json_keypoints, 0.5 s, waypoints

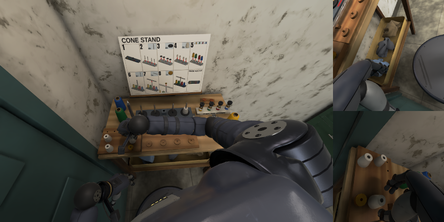R 462 -43 77, 6 -13 -99, 85 52 -1, 42, tips 15 18 125, 24 75 125, 7 75 126, -10 40 66, -22 39 59. L 268 97 -22, -13 25 -96, -34 90 28, 96, tips 15 12 123, 21 -106 124, 4 -106 125, -13 -107 122, -28 -104 102. Base. Head -33 52. Camera 114 -40 662, 52 -33 -79, -54 -84 0
{"right": {"points": [454.3, -27.8, 195.8, 435.6, -59.5, 77.5, 488.4, -27.4, 76.6], "thumb": [14.9, 18.4, 124.7], "index": [23.9, 75.0, 125.2], "middle": [6.6, 75.5, 125.8], "ring": [-9.8, 40.1, 66.0], "little": [-21.6, 39.0, 59.4]}, "left": {"points": [282.7, 67.1, 93.3, 248.0, 149.3, -5.7, 287.1, 45.0, -38.1], "thumb": [15.0, 12.0, 123.1], "index": [21.1, -105.7, 124.2], "middle": [4.0, -106.2, 125.3], "ring": [-12.5, -106.9, 121.5], "little": [-28.1, -104.4, 102.2]}, "base": [0.0, 0.0, 0.000], "head": [-0.569, 0.909]}

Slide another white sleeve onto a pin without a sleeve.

{"right": {"points": [455.4, -28.7, 195.2, 437.1, -59.9, 76.6, 490.2, -27.7, 76.2], "thumb": [15.0, 18.0, 124.7], "middle": [6.6, 75.9, 125.8], "ring": [-9.9, 40.0, 65.7], "little": [-21.2, 39.5, 59.1]}, "left": {"points": [282.6, 67.0, 93.6, 247.8, 149.2, -5.4, 286.9, 44.9, -37.8]}, "head": [-0.566, 0.910]}
